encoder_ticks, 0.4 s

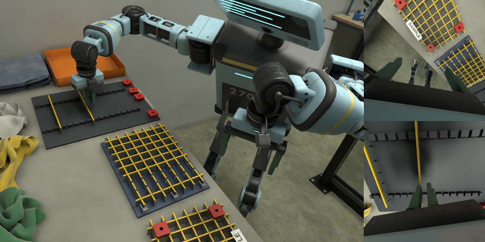R joints 99 102 -76 106 92 -83 -62, 343 -592 69, 0 -1 -100, -92 40 0, 13. L joints 133 16 -78 78 99 -107 65, 540 59 256, 0 0 -100, 0 -100 0, 110. Torso joints 362. Base. Camera 1065 76 730, -74 -28 -61, -42 90 10
3177,3209,1188,3255,3093,1105,1344,13,3559,2225,1157,2940,3177,831,2793,110,362,0,0,2048

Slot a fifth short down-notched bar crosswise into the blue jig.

3157,3236,1181,3172,3112,1124,1356,13,3560,2225,1157,2939,3177,831,2792,110,362,0,0,2048
